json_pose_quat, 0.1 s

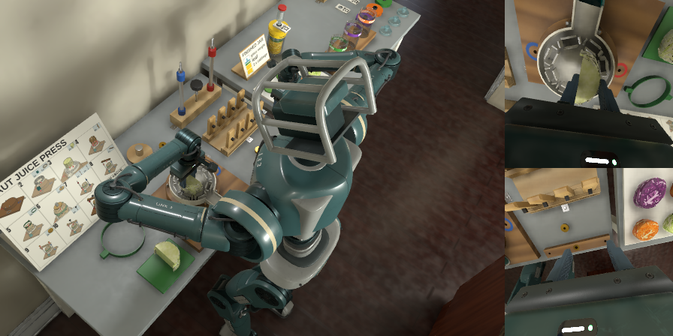R 289 -356 203, -1 -1 -100, -1 -100 1, 64. L 362 61 135, 1 0 -100, 1 100 0, 35. Base. Camera -175 659 1395, 26 -50 -82, -80 -59 11
{"right": {"position": [0.289, -0.356, 0.203], "rotation": [0.006, 1.000, -0.004, -0.003], "gripper": 0.064}, "left": {"position": [0.362, 0.061, 0.135], "rotation": [0.007, 0.005, 1.000, 0.000], "gripper": 0.035}, "base": [0.000, 0.000, 0.000]}

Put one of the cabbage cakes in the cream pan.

{"left": {"position": [0.363, 0.061, 0.128], "gripper": 0.033}}
